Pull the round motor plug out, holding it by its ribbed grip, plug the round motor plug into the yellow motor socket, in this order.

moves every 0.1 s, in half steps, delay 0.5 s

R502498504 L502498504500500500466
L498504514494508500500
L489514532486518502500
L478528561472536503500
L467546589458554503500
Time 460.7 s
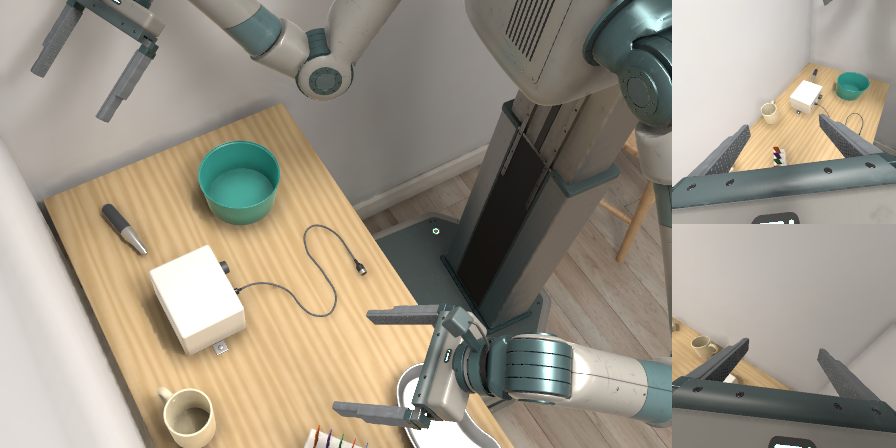C560 R411740441448551432420498560128e511761481 L520752340429565526535500594128e642748333

L458558609448568502500
L454566617444574502500e404512485
L454568617442576504500e394518496
L454572615442576504500e386522506
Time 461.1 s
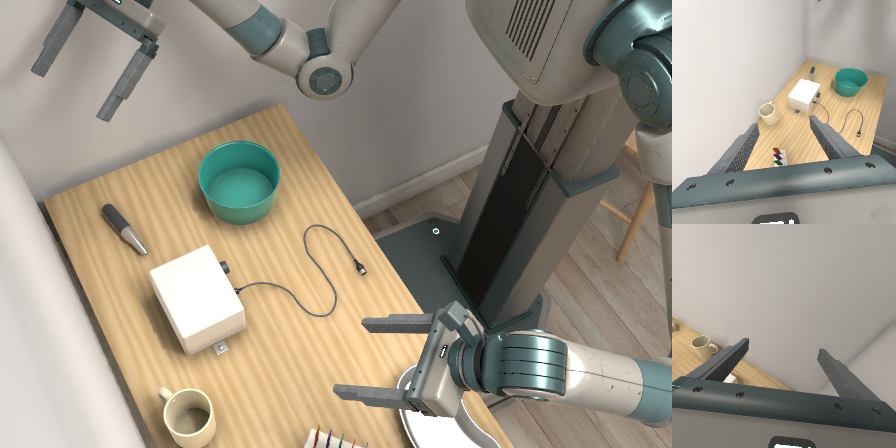C560 R411740441448551432420498560128e511761481 L519754344431567528544507590094e640748332

R502498502 L452574610442576504500e381522514
L452576606442576504500e377520520
L451580600442576504500e377516528
L451584596442576502500e377514534
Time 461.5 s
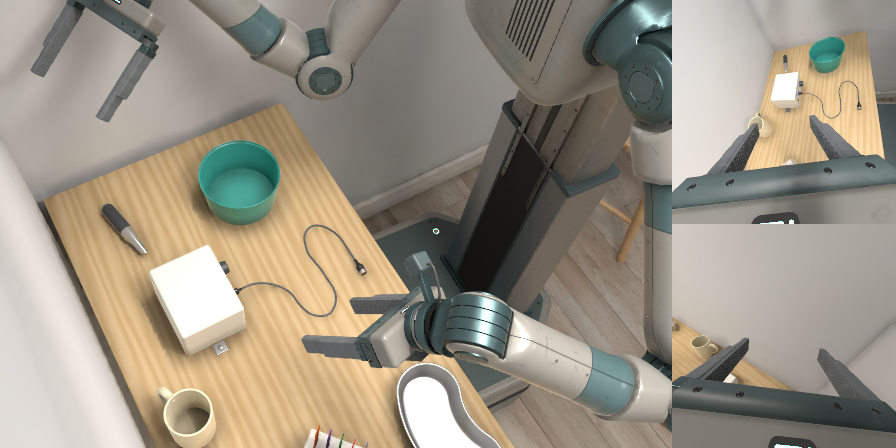C560 R411740441448551432420498560128e511761481 L511765362443576532575532558094e626750330

L449588592442576502500e381510540
L447592586442576504500e384508544
L445598578442576504500e390504546
L446604568442576504500e396500547
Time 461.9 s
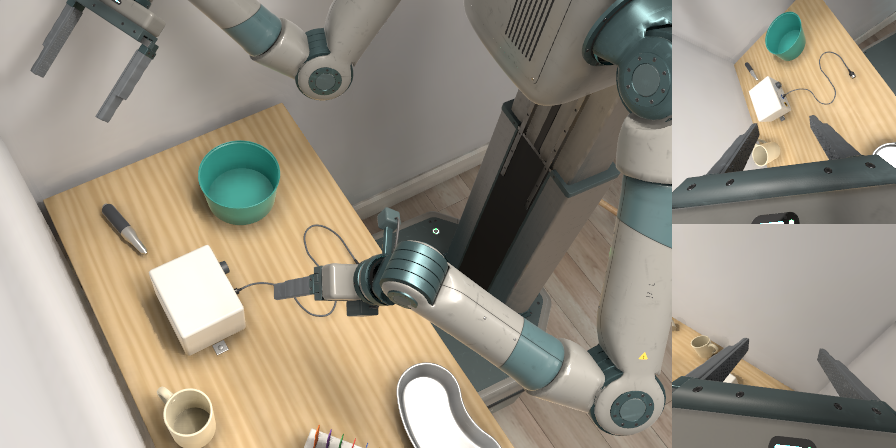C560 R411740441448551432420498560128e511761481 L503777378453584528588545513094e611752332

L448602554446570504500e408496545
L455596538452562502500e425496539
L463582523466544503500e449498532
L474566511482524501500e471502525
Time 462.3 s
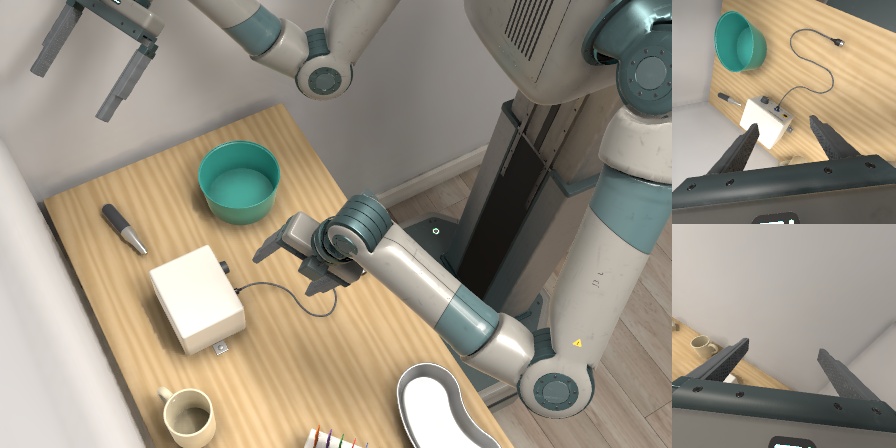C560 R411740441448551432420499560128e511761481 L493795395463592515578540452094e586755340

L484542505
hold
hold
L502500500
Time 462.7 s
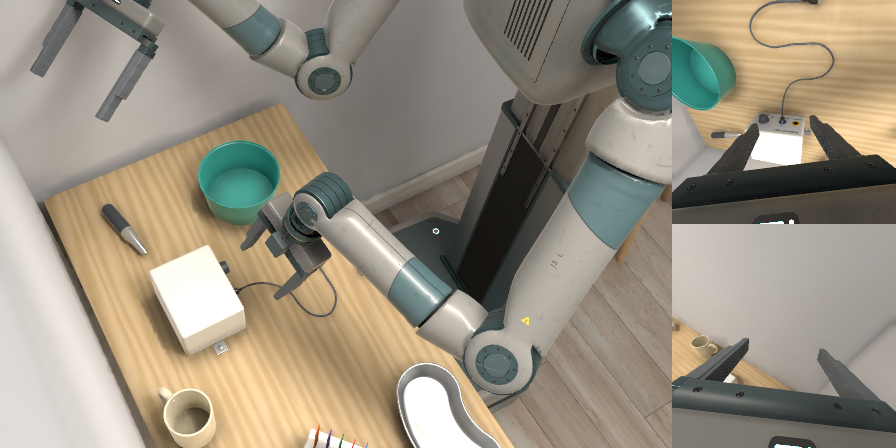C560 R411740441448551432420499560128e511761481 L484812403465594501552521417094e572755347

hold
hold
hold
hold
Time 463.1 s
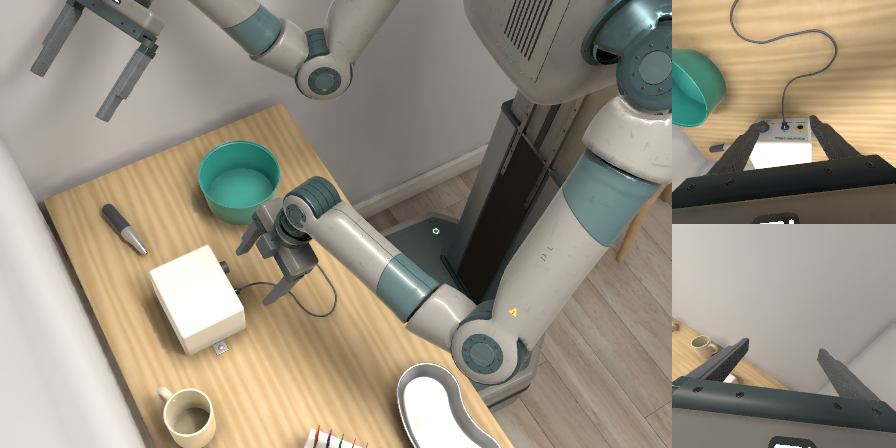C560 R411740441448551432420499560128e511761481 L482818404464593500549519415094e571755349

hold
L504496500
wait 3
L498504500500500500460
L494512500500502500460
L488524500500502500460
L482534499500502500472
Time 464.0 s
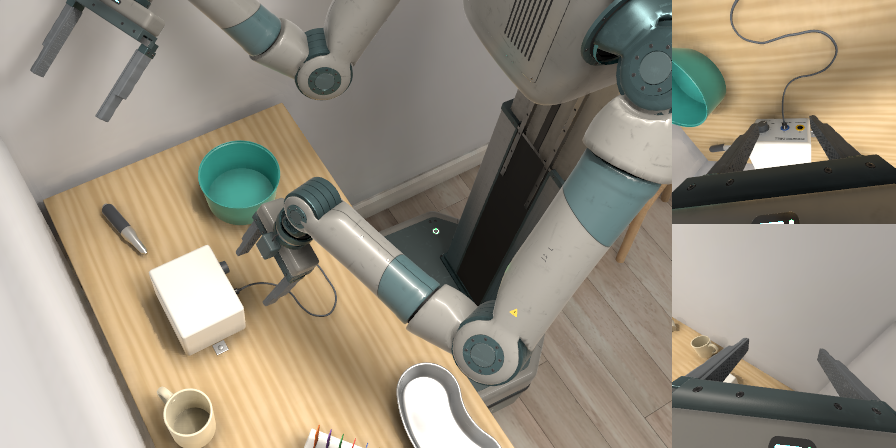C560 R411740441448551432420499560128e511761481 L482818404464593500549519415094e571755349

L478542499
L476544497500502500500
L476540497
L478534495
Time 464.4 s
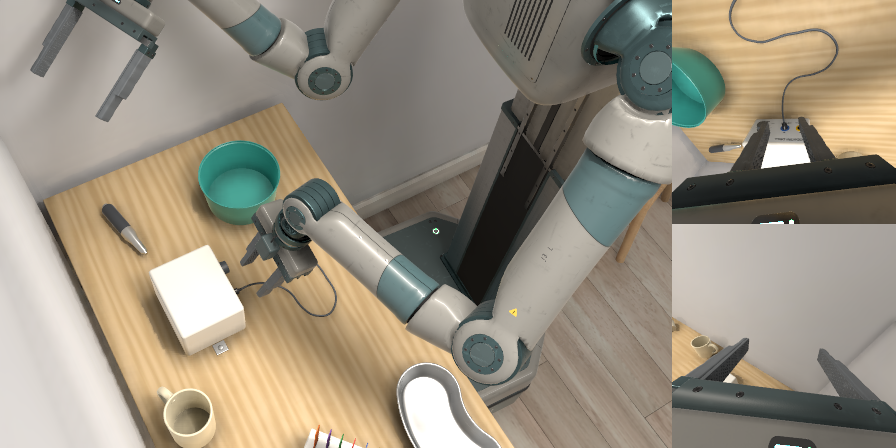C560 R411740441448551432420499560128e511761481 L481820404464593500548519415037e571755349

L484524495
L490516498
L494508500
hold
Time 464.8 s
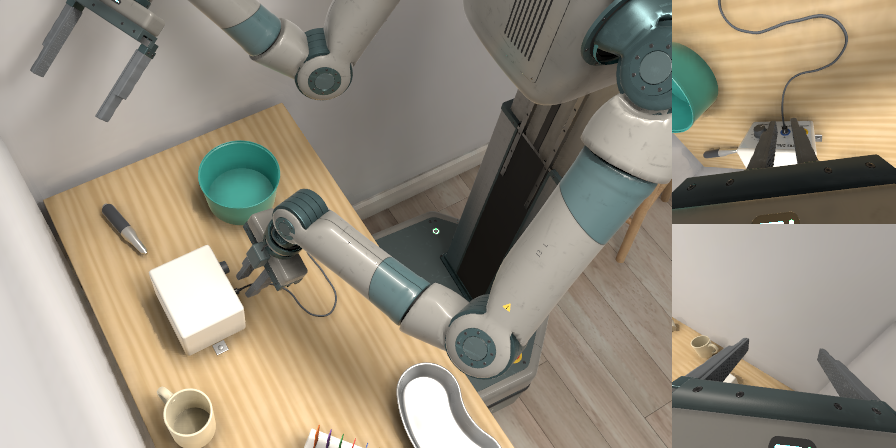C560 R411740441448551432420499560128e511761481 L477827403465594501548519414026e568755352

hold
hold
L502498500500500502474
hold
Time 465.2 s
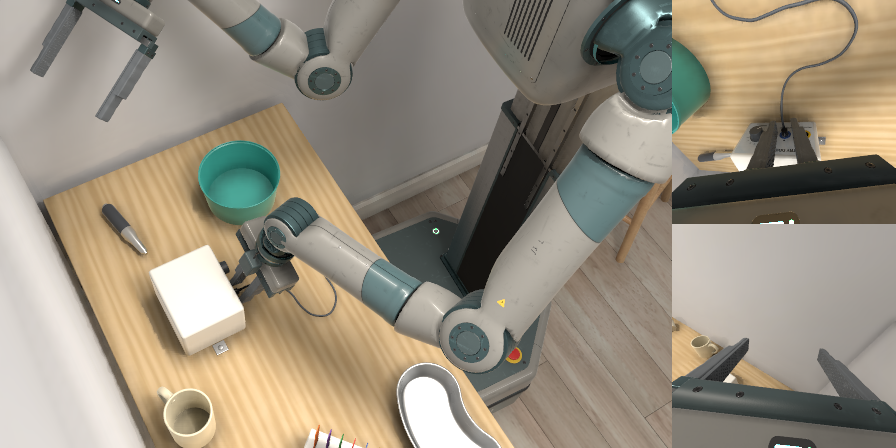C560 R411740441448551432420499560128e511761481 L474831403465594501548519414026e567755354

hold
hold
hold
L508498502
L516498507
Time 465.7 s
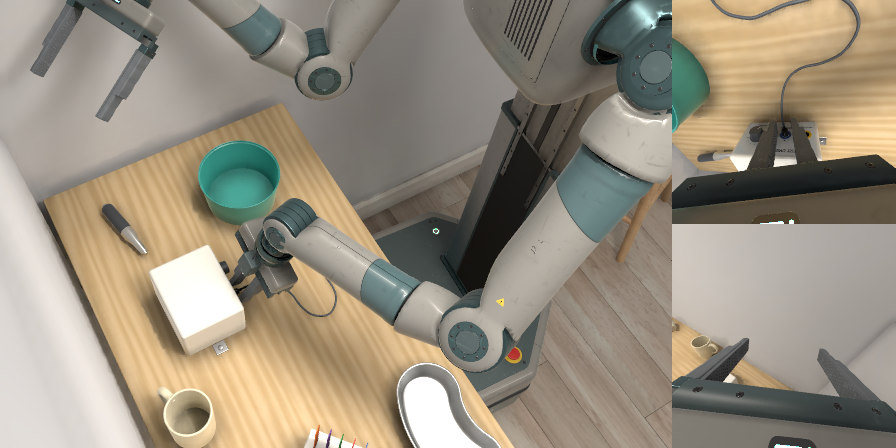C560 R411740441448551432420499560128e511761481 L474831402464593501547519414011e567756354

L524498511
L533498517e516510505
L539498517e520510503
L540498513e520508501
L528498495e518502491
L527500481e521500481
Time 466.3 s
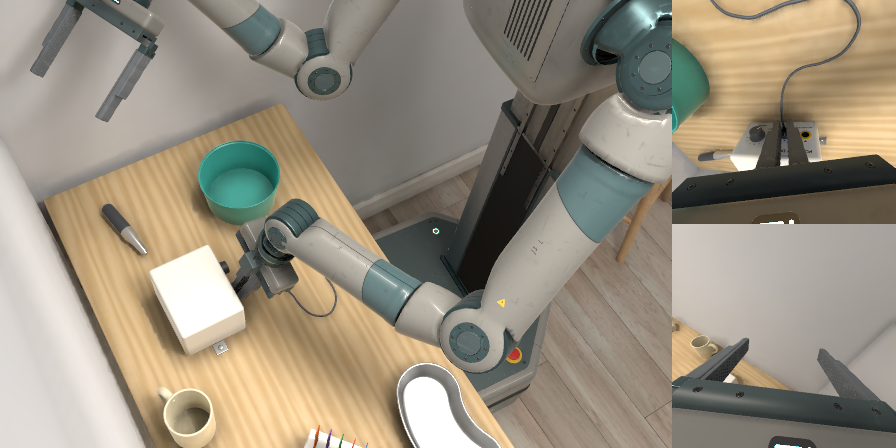C560 R411740441448551432420499560128e511761481 L474831402463593501547519414011e568756353

L523500469e521496473
L519498465e519494471
L513498468e513492476
L507498476e507494484
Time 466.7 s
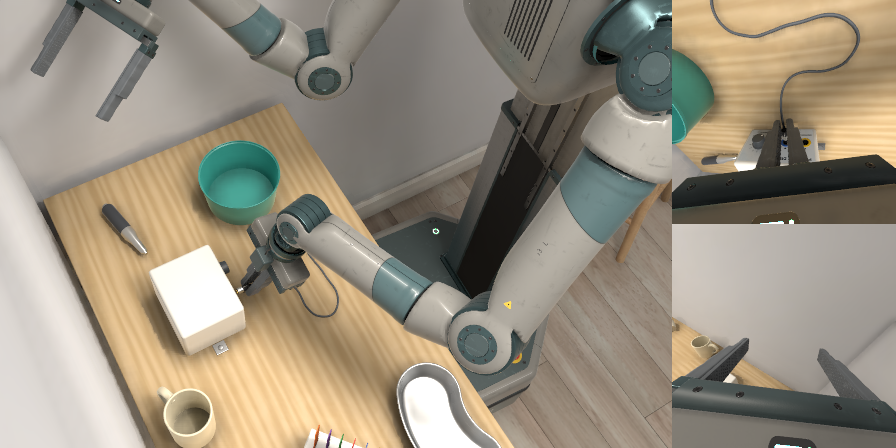C560 R412739442448551432420498560128e511761481 L480831405464593501547519414011e572757353

L502498486e500496492
Le498498498
L500498498
hold
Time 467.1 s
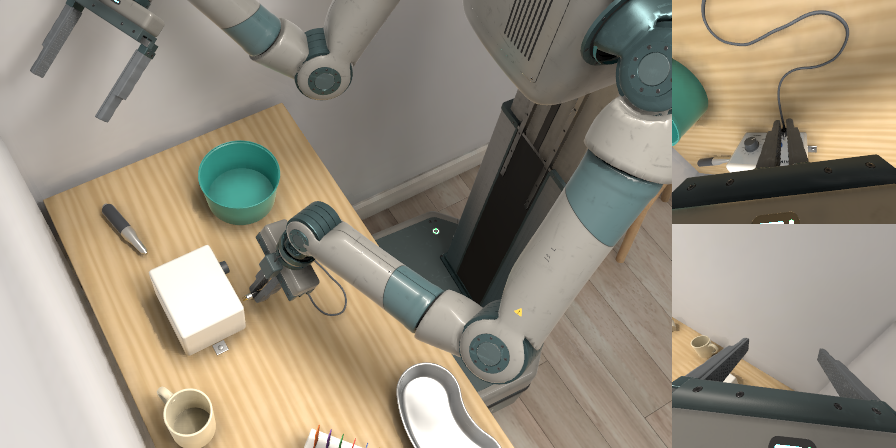C560 R411740441448551432420499560128e511761481 L483831401464593501547519414011e575757350

hold
L496498500
L490498498
L486498494
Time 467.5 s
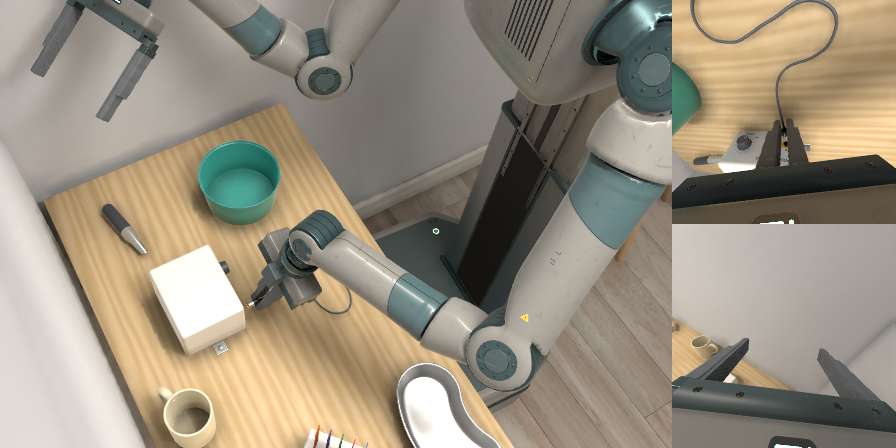C560 R411740441448551432420499560128e511761481 L483831397464593501547519414011e576756347

L486498492
L486498492
L486498492
L488498494
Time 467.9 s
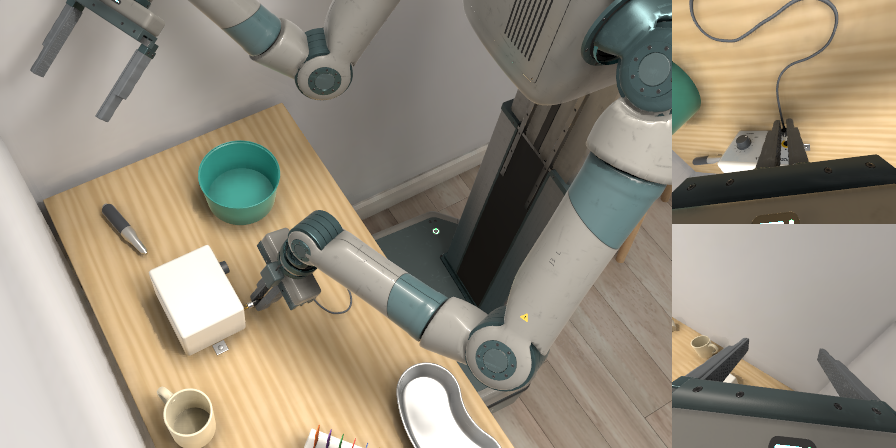C560 R411740441448551432420499560128e511761481 L483831397464593501547519414011e576756347

L488498494500500500500
L484498493
L484498491
L482498491
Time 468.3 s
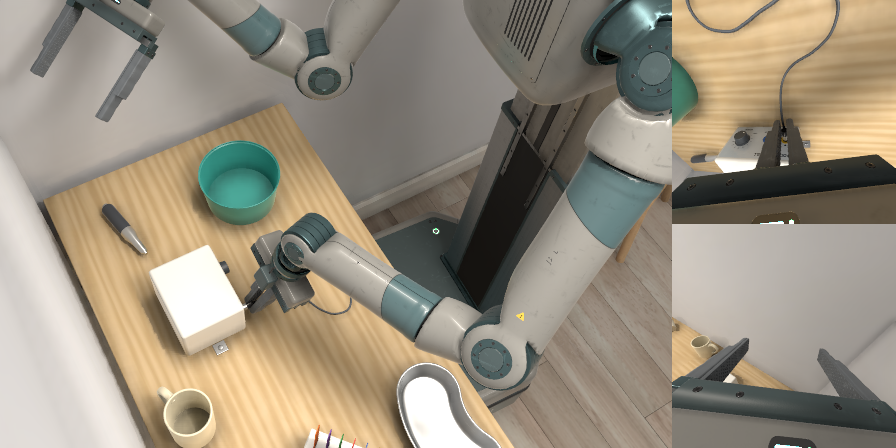C560 R411740441448551432420499560128e511761481 L480831396464593501547519414011e574756347

L482498491
L482498491
L486498494
L494498498
